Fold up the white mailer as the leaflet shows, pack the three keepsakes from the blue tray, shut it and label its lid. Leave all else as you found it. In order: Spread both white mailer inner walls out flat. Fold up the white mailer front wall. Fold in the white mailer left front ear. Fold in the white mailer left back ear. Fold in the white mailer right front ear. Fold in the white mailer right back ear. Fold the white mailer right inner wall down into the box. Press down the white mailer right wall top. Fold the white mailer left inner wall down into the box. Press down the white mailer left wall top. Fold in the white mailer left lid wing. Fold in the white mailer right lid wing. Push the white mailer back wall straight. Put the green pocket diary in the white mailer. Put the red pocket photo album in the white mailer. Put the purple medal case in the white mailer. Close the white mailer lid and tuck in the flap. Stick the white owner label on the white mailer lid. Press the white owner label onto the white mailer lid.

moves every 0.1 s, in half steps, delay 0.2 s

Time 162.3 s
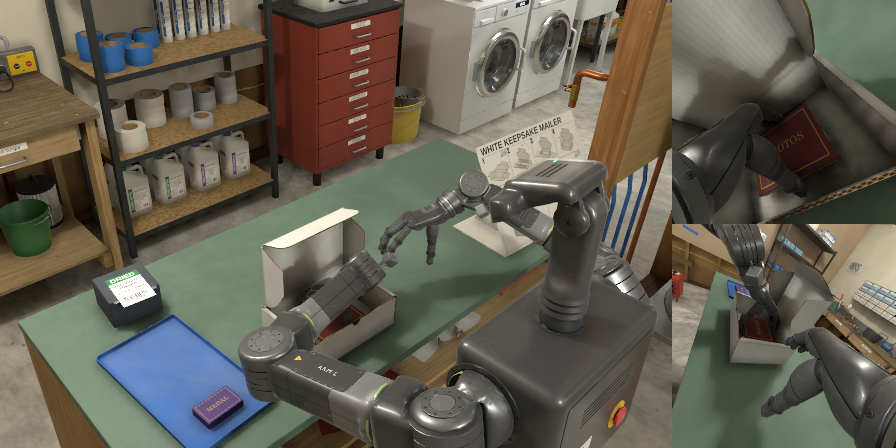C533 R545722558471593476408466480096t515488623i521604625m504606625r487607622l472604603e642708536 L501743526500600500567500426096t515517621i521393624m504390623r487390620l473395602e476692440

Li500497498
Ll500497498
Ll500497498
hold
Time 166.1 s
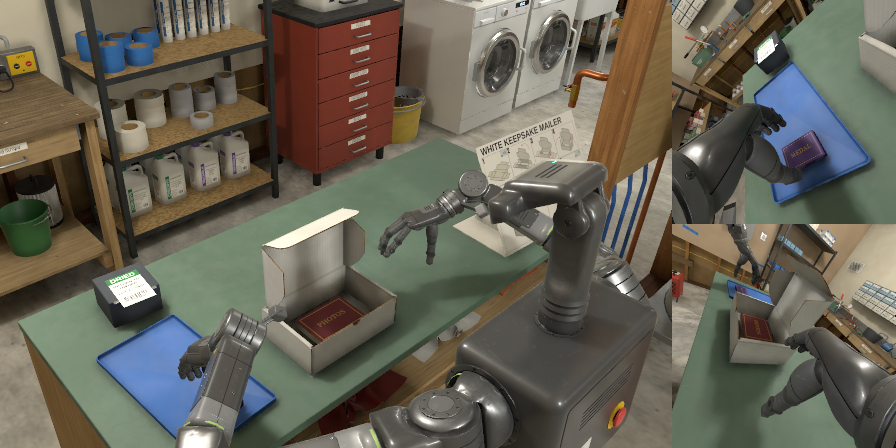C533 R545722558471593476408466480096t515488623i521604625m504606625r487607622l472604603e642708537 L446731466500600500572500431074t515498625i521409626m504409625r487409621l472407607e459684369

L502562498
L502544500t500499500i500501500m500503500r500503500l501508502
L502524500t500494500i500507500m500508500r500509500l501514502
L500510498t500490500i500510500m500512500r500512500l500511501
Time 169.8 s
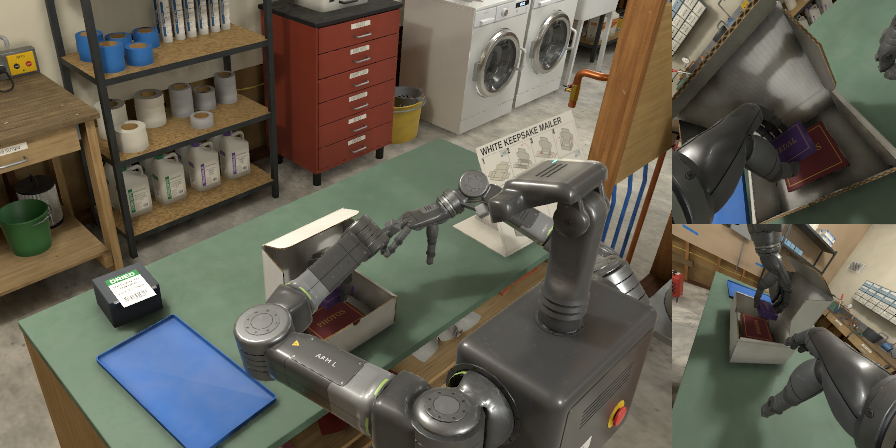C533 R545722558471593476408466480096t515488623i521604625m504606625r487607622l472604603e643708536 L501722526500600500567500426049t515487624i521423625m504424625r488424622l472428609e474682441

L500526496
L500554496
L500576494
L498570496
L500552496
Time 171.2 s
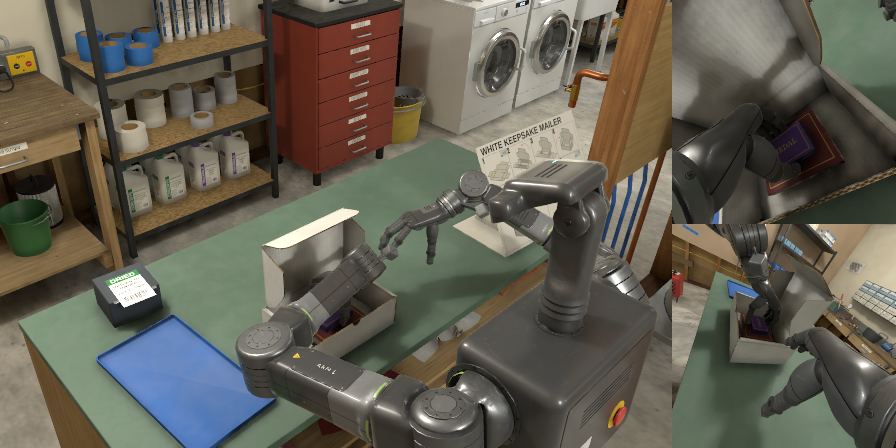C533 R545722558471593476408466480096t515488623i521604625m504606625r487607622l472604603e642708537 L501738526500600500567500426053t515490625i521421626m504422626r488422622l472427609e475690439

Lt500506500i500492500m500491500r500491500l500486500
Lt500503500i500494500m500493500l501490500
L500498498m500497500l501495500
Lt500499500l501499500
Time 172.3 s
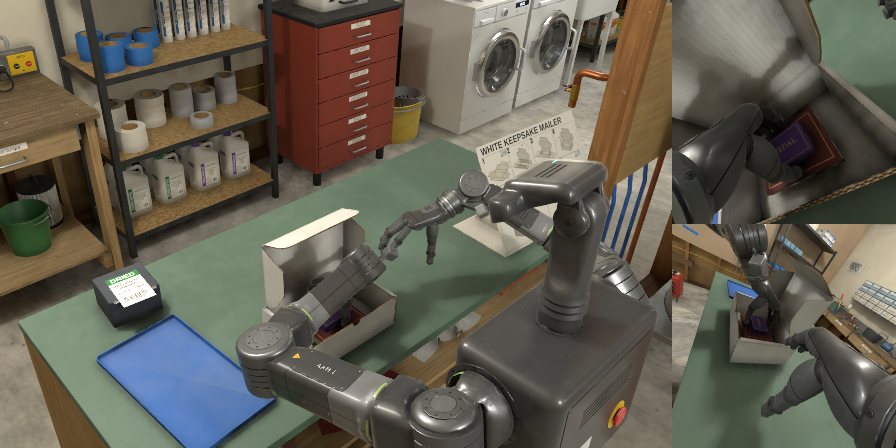C533 R545722558471593476408466480096t515488623i521604625m504606625r487607622l472604603e642708537 L501738526500600500567500426066t515494625i521413626m504412626r488413622l473411609e475690439

R482518493502474516500 L535378451510500508500t500492500i500504500m500503500e486440494
R470534491503458526500 L537360451510500508500t500502500i500499500m501500500e490426498
R460544489505446534500 L531354461508500508500i500499500e500420506
R456552487505448534500 L521346481506500506500m500499500e510414512
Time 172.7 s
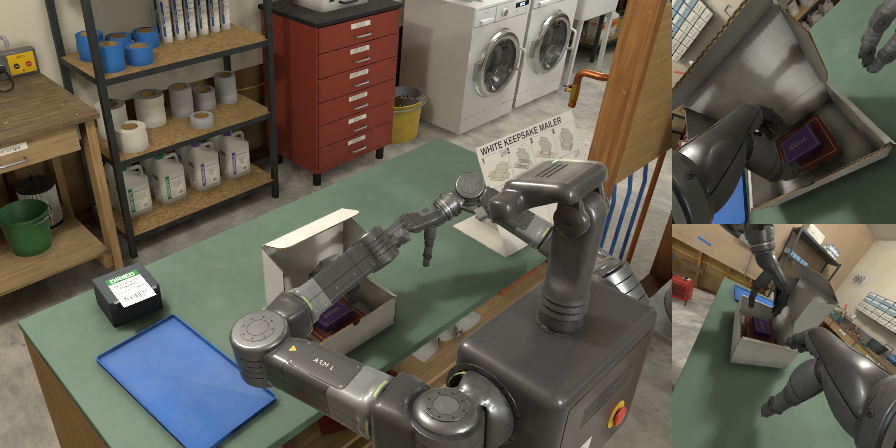C533 R543724557467591473413460471096t515488623i521604625m504606625r487607622l472604603e640710536 L505719520496600504567506426058t515488625i521416626m504415626r488413622l473412609e473683439

R458554483505458528500 L512344496504500504500e518390511
R474542487504476514500 L506344506504500504500e524368501
R490528492 L500350516e530360491
R500518496502498500500 L473388545e534398499
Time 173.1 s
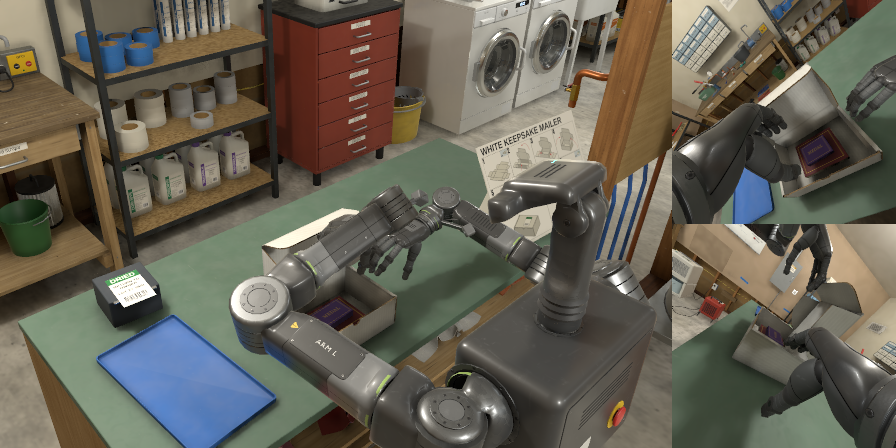C533 R535734555459584464436446446096t515488623i521604625m504606625r487607622l472604603e624716536 L509691517492599508567511426063t515492625i521414626m504414626r488413622l473412609e474667440

R502518496 L440436582498500498500e535452519
R500514498 L415486610496500496500e537498541
Rm501497501 L409516613496500496500
Ri500501500m501495501 L425538588
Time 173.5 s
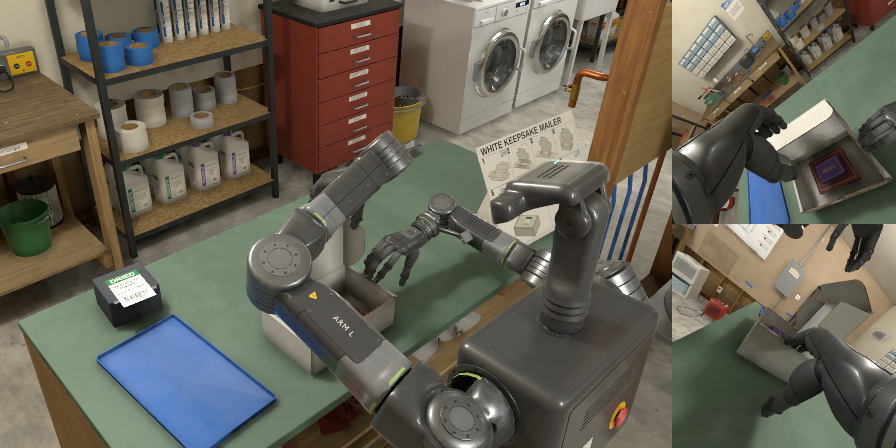C533 R535737554458583464438445444096t515488623i521605624m503610624r487607622l472604603e621717535 L503672528492599508566511426063t515492625i521414626m504414626r488413622l473412609e480647440

L446542556500500500500
Rm500493502 L473530523502500500500
Rm499492502 L490514506
Rm499491502
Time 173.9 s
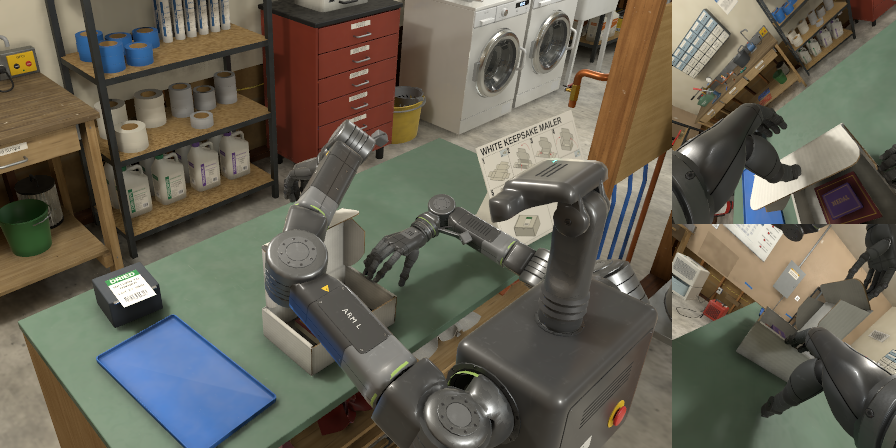C533 R535738555458583463439444444096t515487623i521607624m505611624r487607622l472604603e621718535 L490678544494600505566508426063t515492625i521414626m504414626r488413622l473412609e486651448

Ri500499500m500491502
Rm500490502
Ri500499501m500490503 L504508494498500498500
Rm500489503 L512526486494500494500
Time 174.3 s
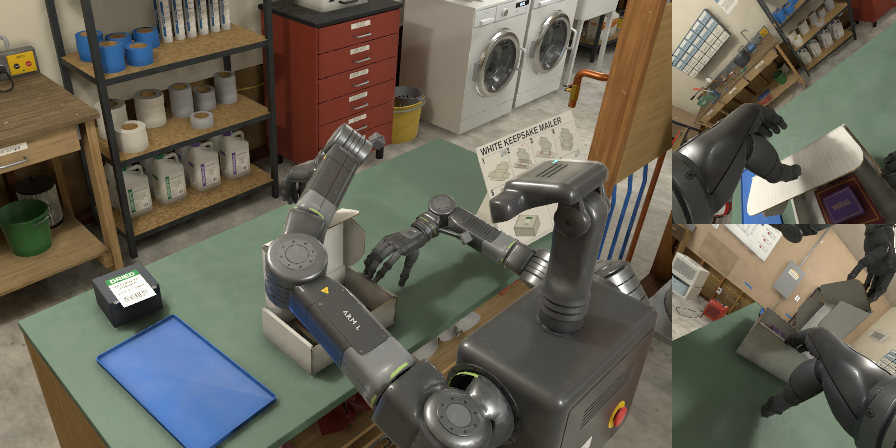C533 R535737555458583463439444444096t515487623i521607624m504610624r487607622l472604603e621718535 L490679545494600506567509426063t515492625i521414626m504414626r488413622l473412609e486652449

Ri500498501 L525538471490500492500
Rm500488502 L537538455490500492500
L546536445492500492500e477512481
Rm500487502 L552542439494500494500e475512479
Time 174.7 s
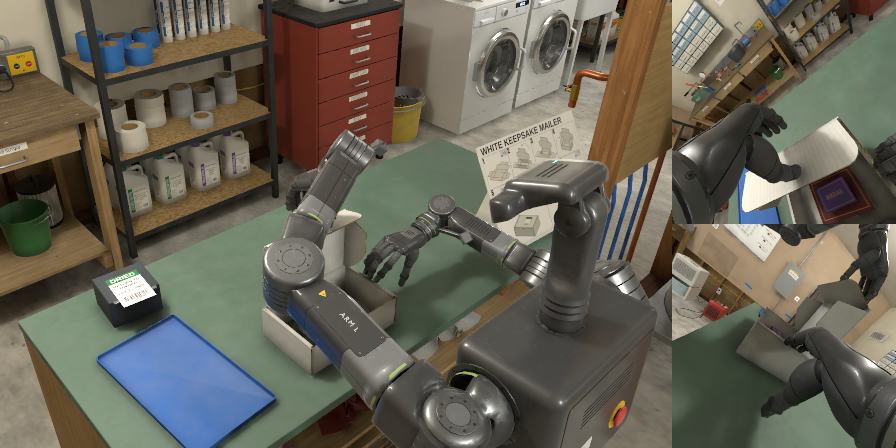C533 R535737555458583463439444444096t515487623i521605624m504609625r487607622l472604603e621718535 L493685541498600502567503426063t515492625i521414626m504414626r488413622l473412609e485654449

L552552437e475518479
L552558441500500500500e477524481
Ri500501500m500487502 L550566445508500508500t500496500r500504500l500504500
L548564447519500519500t500484499i500508500m500505499r500505500l500505500
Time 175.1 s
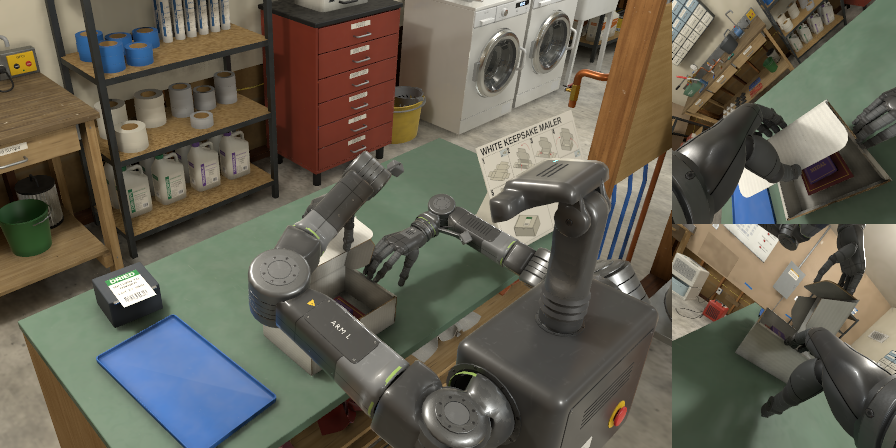C533 R535737554457583463439444444096t515488623i521605624m504608625r487607622l472604603e621717535 L503693530500600499567499426064t515492625i521413626m504413626r488413622l473412609e480657444

Rm500486502 L541566451533500533500t501481498i500510500m500506499
L531562461551500547500t500490499i500507500l500502500
Rm500485502 L523560471562500558500t500498500i500505500m500505500l500506500e511530520
Ri501502499 L517556478566500560500t500499500i500505499m500505500r500501500l500507500e529536539
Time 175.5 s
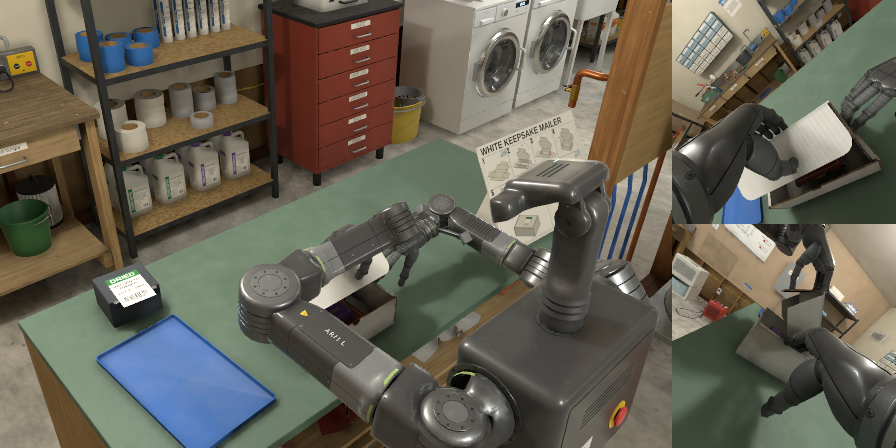C533 R535737554457583463439444444096t515488623i521605625m504608625r487607622l472604603e620717535 L510705521485598515566521427047t516479624i521418626m504418625r488418622l473417609e476662441

L514552484562502556500t499498500l500506500e541542549
Rm501484502 L510548488553502548500t499496500i500503500m500504500l500504500e543552547
Ri501504499 L508540490537500535500i500502500r500501500l500503500e531558533
L508534490523500521500t500497500i500503500m500503500l500503500e521560519
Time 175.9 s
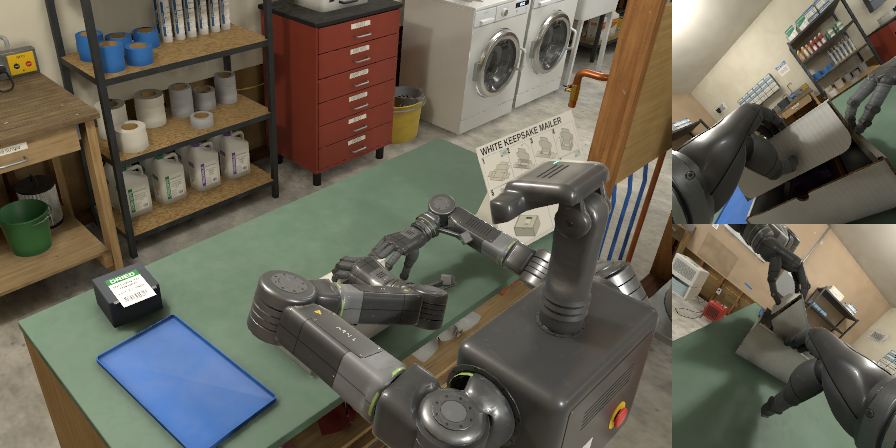C533 R535737554457582463439443444096t515488623i521604625m504608625r487607622l472604603e620718535 L513715519453572551548569446040t515478624i521423625m504423625r488419622l473424609e480669447

L506528490t500497500i500504500m500503500e510548506
Ri500504499m500484502 L504522492502500502500m500504500r500501500l500502500e500536498
L504516494496500498500t501496499i500504500l500502500e496530494
L502510496m500504500l500502500e496526494
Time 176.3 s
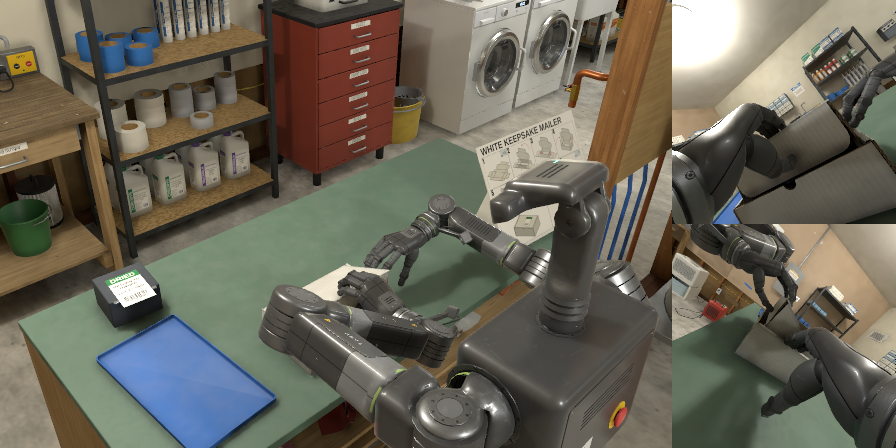C533 R534737554457583463439444444096t515488623i522606624m504608625r487607622l472604603e620717535 L514720517446558561539581457037t515476624i521424625m504424625r488419622l473427609e484679451

Ri499499500m500483502 L500502496488500490500t500498500i500502500m500501500l500501500e487526482
Ri499498501 L500494496473500475500t500501500i500499500m500499500l500499500e477524471
L504492492463500465500r500499500l500498500
L510500486463500465500t500501500i500498500m500498500r500498500l500497500
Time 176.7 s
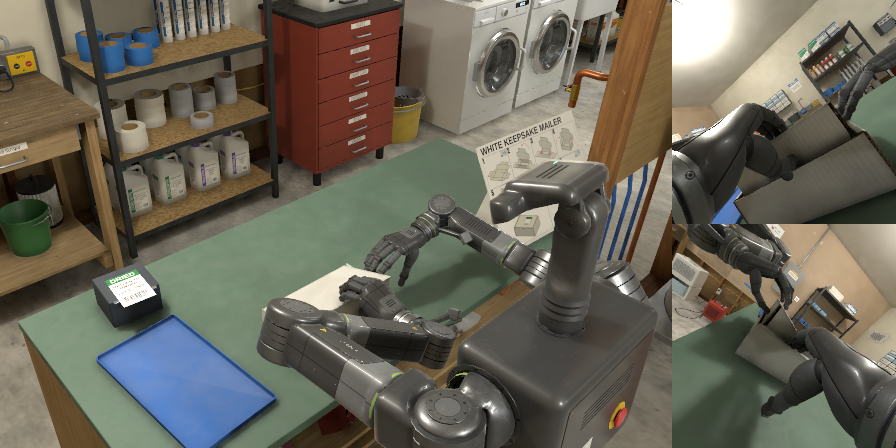C533 R535737554457582463439443444096t515488623i521607623m504607625r487607622l472604603e620718535 L515722516448564557543577452037t515477624i521425626m504425626r488420622l472429609e483684449

Rm501483502 L515510482471500473500t500502500i500498500m500498500r500497500l500497500
L512518484481500481500t500504501i500498500m500498500r500496500l500496500
L508524488486500488500t500511500i500493499m500493499r500492500l500488500
L506530490490500492500t500513500i500489499m500490499r500491500l501489500
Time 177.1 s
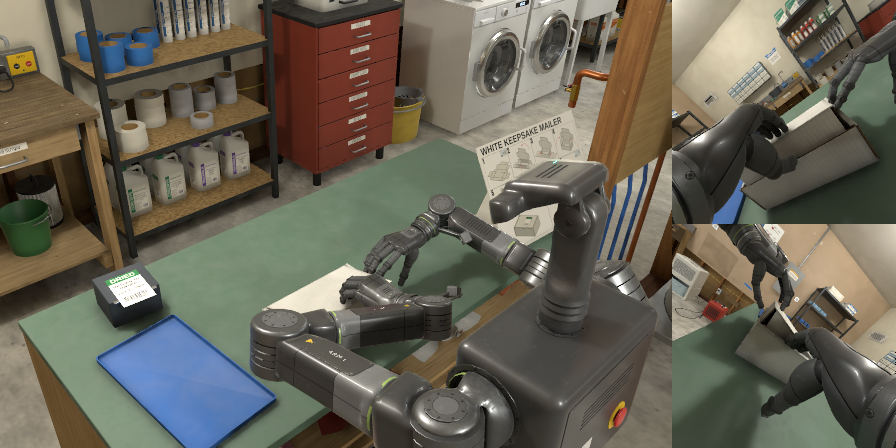C533 R534737554457582463439443444096t515488623i521607624m504607625r487607622l472604603e620718535 L518724514464584540556554438043t515478624i521421626m504420626r488418622l472426609e479686445

L504534492492500494500i500490499m500491499r500495500
L502540494i500493500m501494500r500500499e502516498
L500530498i500500501r500503500l500498500
L500518498i500503501r500503500
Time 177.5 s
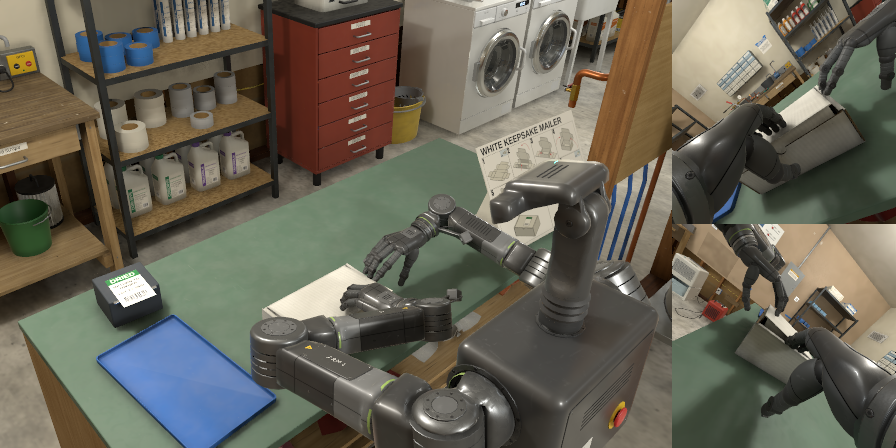C533 R534737554457582463439443444096t515488623i521607624m504607625r487607622l472604603e620718535 L519730512468588535559547434066t515491624i521410625m504410625r488410622l473414609e479690444

Li500504500m500501500l499498500
Li500504500m500502500
Rm500483502 Li500505500m500503500r500501500
R500510498 L498496498m500504500
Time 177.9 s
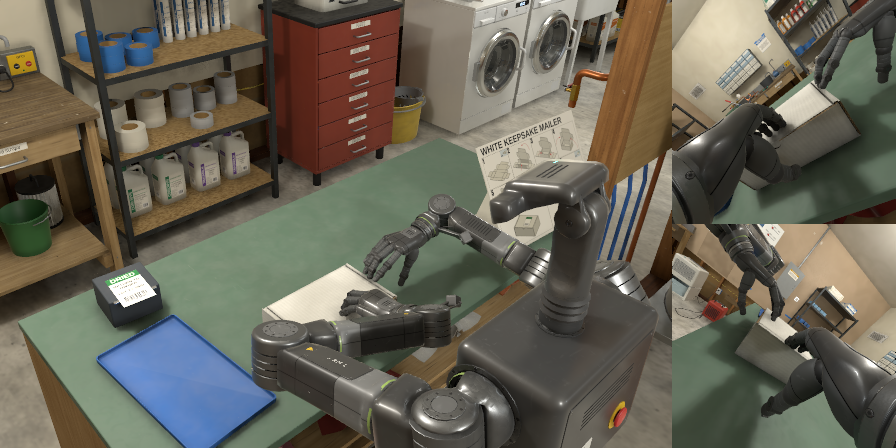C533 R534737554457582463439443444096t515488623i521607624m504607625r487607622l472604603e620718535 L519733512468588535559547434068t515492624i521410625m504408625r488413622l473411609e479691444

R500498498 L498486498i500505500m500504500
R502484498t500502500i500497501m500488501r500497500l500497502 L498474498t500497500i500505500r500503500l500503500
R512468502t500507501i500491501m500490500r500491500l500493504 L498468496t500491500i500507500m500506500r500508500l500508500
R518456505502502494500t499511501i500489501m500491499r500488500l500490505 L496468490t500488500i500511500m500511500r500512500l500511500
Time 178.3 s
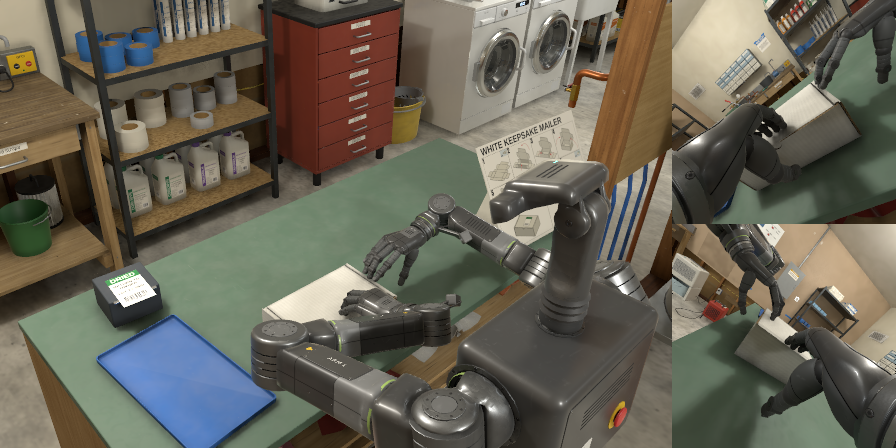C533 R534737554457582463439443444096t515488623i521606624m504606625r487607622l472604603e620717535 L519732512468588534559547434065t515492624i521413625m504411625r488413622l472411609e479691444

R506434496508506488500t499514501i500490500m500491499r500489500l500490504 L495462482t500489500i500512500m500512500r500512500l500511500
R481426481517512478500t500514501i500489500m500488500r500489500l500490503 L491454478t500490500i500511500m500512500r500507500l500509500e486474490
R441436462525516469500t500513500i500488500m500488500r500489500l500490501 L489450476t500498500i500505500m499510500r500505500l500504500e486470490
R413458451529520465500t500512500i500488500m500488500r500489500l500488500 L489452476t500498500i500503500m499504500r500503500l500503500e486470490
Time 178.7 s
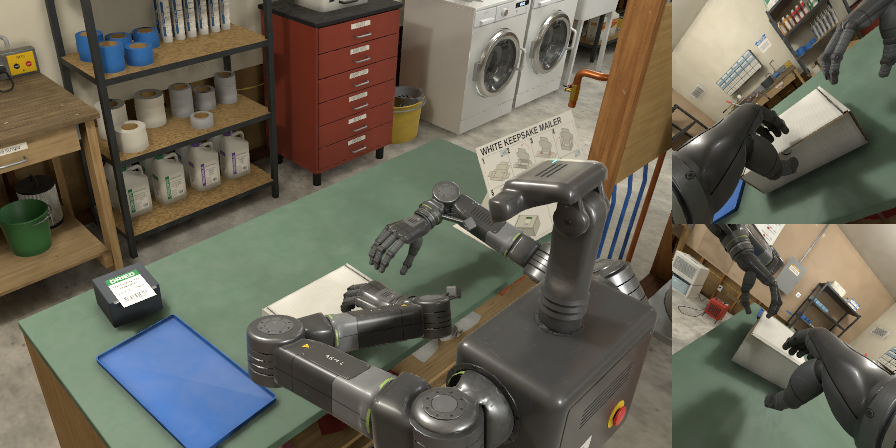C533 R536728555462586467435449444075t515501624i521593625m504590625r487594622l472591608e623715536 L519725510469588534559547434040t515480624i521427625m505423625r488427622l472425609e477689443

R415476456525518469500t500511500i500488500m500488500r500488500l500488500 L491462480m500499500
R437482468519514477500t500510500i500488500m500488500r500488500l500487500 L492470486t501489498i500507499m500501500
R468490483510508486500t500509500i500488500m500488500r500488500l500487500 Lt499500500i499500500m501500500
R488494492t500509500i500488500m500495500r500487500l500495500 L502492496t500492498i500504499m500504499
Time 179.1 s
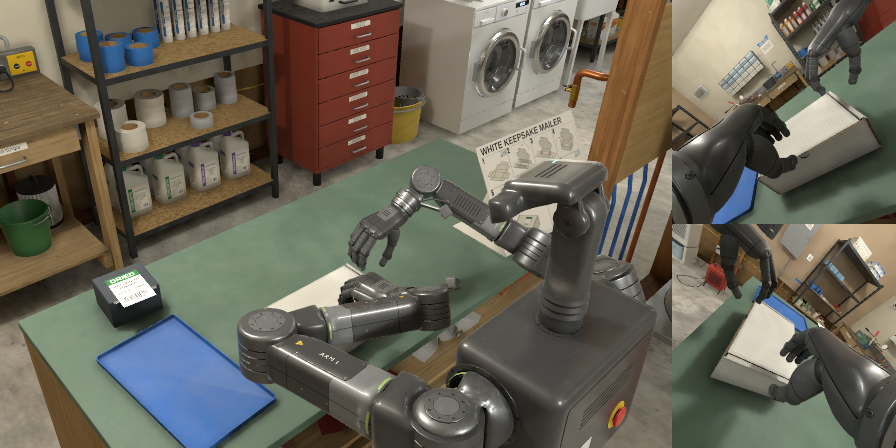C533 R522720548479597485420474446044t515516625i521577625m504574625r487579622l473576609e616707540 L516717506469588535559547434031t515476624i521431625m504429625r488430622l472429609e475683441

Rt500510500i500495500m500495500r500494500l500496500 Lt499503501i500497500m500502500
Rt500504500i500495500m500497500r500494500l500498500
Rt500505500 Li500497501
Rt500504499i500497499
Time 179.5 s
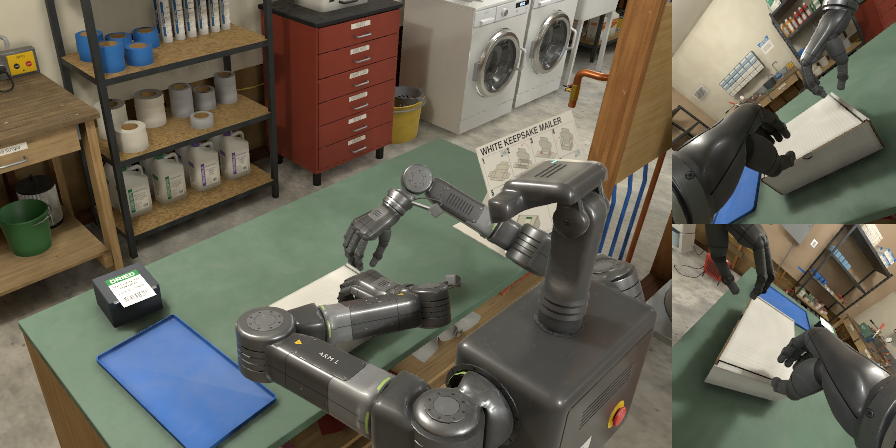C533 R520720547483598489418479447023t515527625i521565625m504565626r487566622l473567609e613705541 L516716506468588534559547434024t515472624i521433625m504432625r488431622l472429609e474682440

Rt501511497i500494498m500497499
R500500496t500501500i501500500m500499500
hold
R498498496i500503501m500501500
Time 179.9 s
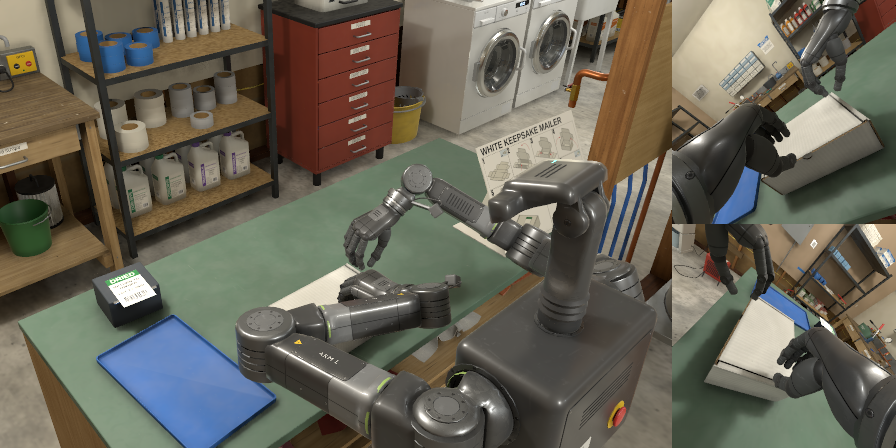C533 R520720547482598489418479447011t515535623i521560624m504562625r487563622l473565609e613705541 L516716506469588534559547434028t515474624i521431626m504432625r488431622l472429609e474682440

Rm500501500
hold
hold
B501503495
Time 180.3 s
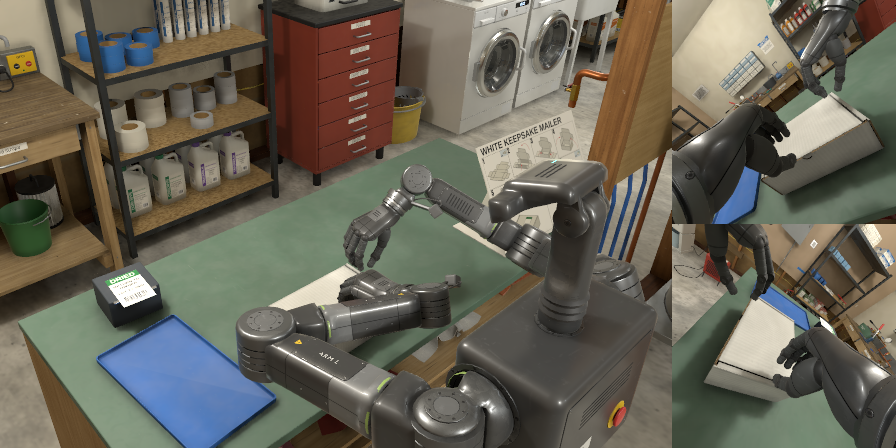C533 R520720547482598489418479447016t515531624i521563625m504562625r487563622l473565609e612705541 L516716506468588534559547434028t515474624i521431626m504432625r488431622l472429609e474682440

B503512482
B505522466
B506527459
B505522468
hold
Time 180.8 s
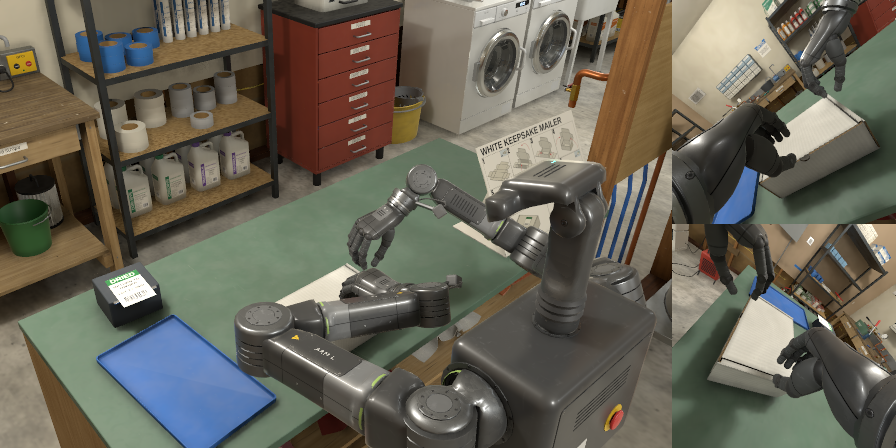C533 R522720548482598489415479451016t515531624i521563625m504563625r487563622l473565609e614705537 L517716507470588536556547431028t515474624i521431626m504432625r488431622l472429609e471682443

hold
hold
hold
L498498496
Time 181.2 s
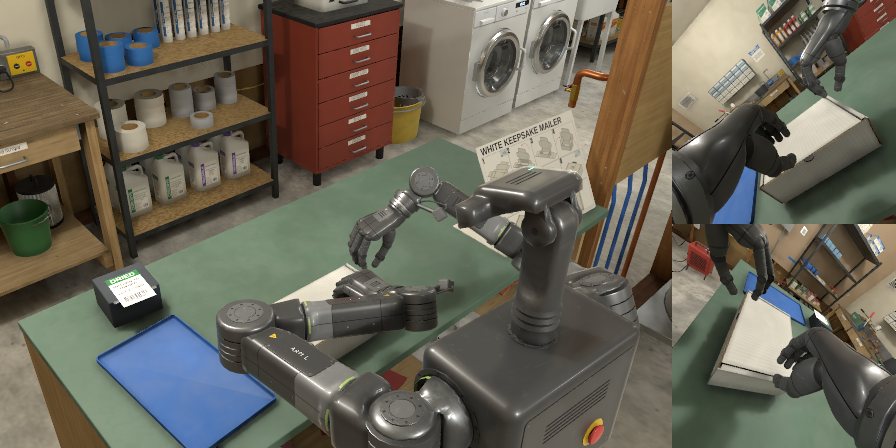C533 R522720547482598491413480456016t515531624i521563625m504563625r487563622l473565609e615705532 L514716507473589538552547429028t515474624i521431626m504432625r488431622l472429609e467682447

hold
hold
R500498498
hold
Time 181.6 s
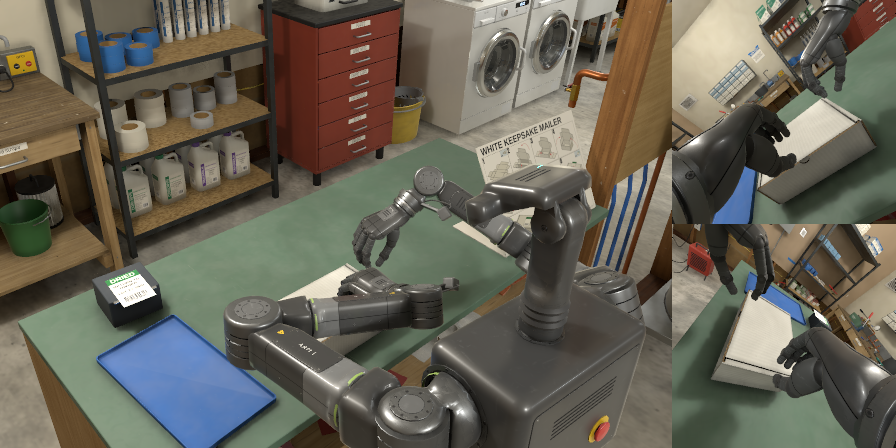C533 R524720548481598491413479456016t515531624i521563625m504563625r487563622l473565609e615705532 L516716508472588537552547428028t515474624i521431626m504432625r488431622l472429609e468682447

hold
hold
L472500499502500502500
L442502500504500502500
